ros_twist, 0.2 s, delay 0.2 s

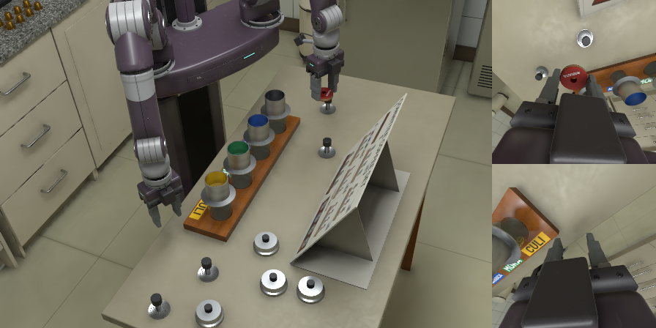R 377 -364 85, 0 0 -100, 0 -100 0, 48. L 341 187 184, -1 0 -100, 0 -100 0, 51. Base. Camera 1329 -721 1137, -62 40 -67, 59 81 -7

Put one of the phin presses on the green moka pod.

right_twist: {linear: {x: 0.002, y: 0.010, z: 0.003}, angular: {x: -0.01, y: 0.00, z: 0.00}}
right_gripper: {position: 0.048}
left_twist: {linear: {x: 0.002, y: 0.011, z: -0.003}, angular: {x: 0.00, y: 0.00, z: 0.00}}
left_gripper: {position: 0.045}
cmd_vel: {linear: {x: -0.011, y: -0.079}, angular: {z: 0.19}}
